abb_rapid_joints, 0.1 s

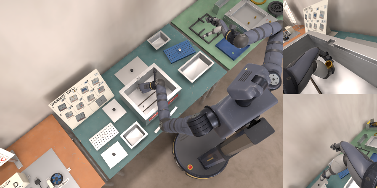R joints 102 52 -69 137 -132 91 -34, 501 -125 643, 65 61 -45, 70 -71 5, 96, tips 15 -12 123, 21 106 124, 4 106 125, -13 107 122, -28 104 102. L joints 23 18 -34 76 -17 -76 110, 604 262 85, 35 -7 -93, -34 -94 -6, 17, tips 15 -30 123, 23 -59 124, 6 -65 125, -10 -43 56, -22 -42 51. Torso joints 873. Base. Camera -76 589 1737, 35 -16 -92, -51 -86 -5
T_ROB_R: MoveAbsJ [101.7,51.7,-68.8,136.8,-132.5,91.3,-34.3], vmax, fine, tool0;
T_ROB_R: g_MoveTo 96.0;
T_ROB_R: Set_thumb [14.9,-12.0,123.1];
T_ROB_R: Set_index [21.1,105.6,124.2];
T_ROB_R: Set_middle [3.9,106.3,125.3];
T_ROB_R: Set_ring [-12.5,106.7,121.6];
T_ROB_R: Set_little [-28.2,104.3,102.2];
T_ROB_L: MoveAbsJ [23.0,17.8,-34.3,76.4,-16.9,-76.4,109.7], vmax, fine, tool0;
T_ROB_L: g_MoveTo 16.5;
T_ROB_L: Set_thumb [15.0,-30.1,123.4];
T_ROB_L: Set_index [22.9,-58.6,124.2];
T_ROB_L: Set_middle [5.9,-64.7,124.7];
T_ROB_L: Set_ring [-10.1,-42.6,55.7];
T_ROB_L: Set_little [-21.8,-41.5,51.0];
Set_torso [872.6];
Set_base [0.0,0.0,0.0];

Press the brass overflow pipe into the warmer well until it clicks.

T_ROB_R: MoveAbsJ [101.6,51.4,-69.0,136.2,-132.7,91.1,-34.6], vmax, fine, tool0;
T_ROB_L: MoveAbsJ [23.1,17.3,-34.5,74.5,-16.7,-75.4,110.0], vmax, fine, tool0;
T_ROB_L: g_MoveTo 1.5;
T_ROB_L: Set_thumb [16.5,-59.3,111.7];
T_ROB_L: Set_index [21.1,-47.6,120.2];
T_ROB_L: Set_middle [4.9,-44.3,116.0];
T_ROB_L: Set_ring [-10.6,-41.9,56.2];
T_ROB_L: Set_little [-21.3,-41.1,51.5];
